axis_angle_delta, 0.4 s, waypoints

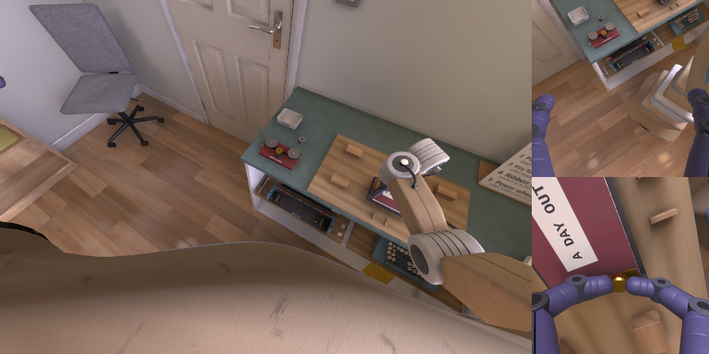R 389 -337 54, 0 0 -100, -68 73 0, 10, tips 0 -15 129, 0 12 130. L 175 328 524, 40 -51 -76, -80 -60 -2, 126, tips 0 75 146, 0 -74 147. Base. Head 8 62. Camera 77 11 668, 46 7 -89, 15 -99 0

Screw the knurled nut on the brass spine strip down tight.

right position: 0.0 0.0 0.3; rotation: -0.02 0.04 1.00 2.1; gripper: 1.7; thumb: 0.0 -0.4 0.0; index: 0.0 0.4 0.1
left position: 0.1 0.0 0.0; rotation: 0.67 -0.74 0.11 0.1
base: 0.0 0.0 0.0
